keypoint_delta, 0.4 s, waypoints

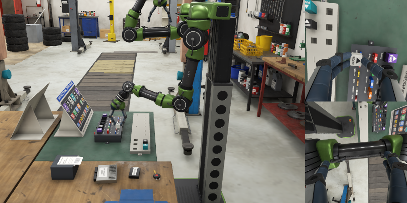R 49 147 2041, 0 100 0, -100 0 -2, 126, tips 0 -75 146, 12 74 147, -12 74 147. L -204 750 1697, 0 98 -21, -100 0 -2, 22, tips 0 20 144, 12 -19 147, -12 -20 146. Base. Camera 1647, 1 33 94, 100 -2 0

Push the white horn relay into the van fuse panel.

R500500500500500500500500500 L414494569514500502484500501t500483493i500516494m500515495 B500500500
